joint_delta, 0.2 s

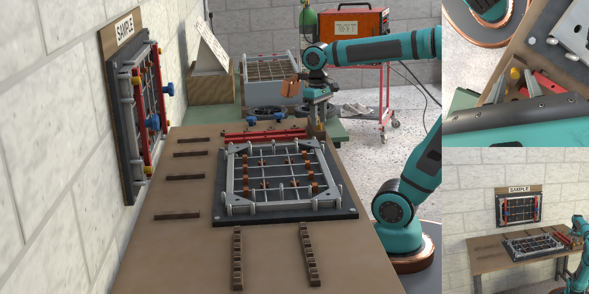R joints 23 -33 130 0 82 17, 309 -104 74, 0 0 -100, 64 77 0, 38. Camera 380 1728 663, 14 -93 -34, -99 -12 -8

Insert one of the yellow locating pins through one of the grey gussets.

R499501516500482501500
